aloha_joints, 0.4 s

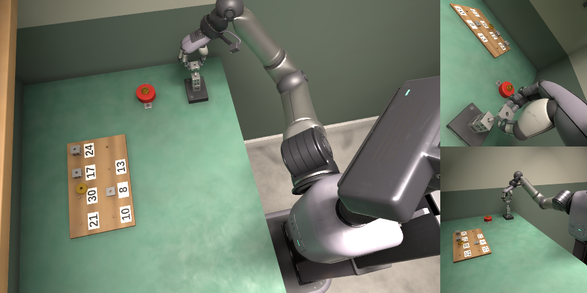R joints 141 120 88 102 -94 -102 -18, 269 -519 142, -1 2 -100, 100 0 -1, 19, tips 13 22 104, 19 54 106, 5 54 105, -8 36 47. Torso joints 716. Base. Camera 367 80 902, -13 -39 -91, -97 23 5
[2.467, 2.103, 1.535, 1.785, -1.645, -1.784, -0.310, 0.23, 0.013, 0.022, 0.104, 0.019, 0.054, 0.106, 0.005, 0.054, 0.105, -0.008, 0.036, 0.047, 0.716, 0.000, 0.000, 0.000]

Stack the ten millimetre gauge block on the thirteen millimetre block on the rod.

[2.464, 2.153, 1.509, 1.810, -1.647, -1.744, -0.363, 0.05, 0.013, 0.039, 0.099, 0.019, 0.045, 0.103, 0.005, 0.045, 0.102, -0.008, 0.036, 0.047, 0.716, 0.000, 0.000, 0.000]
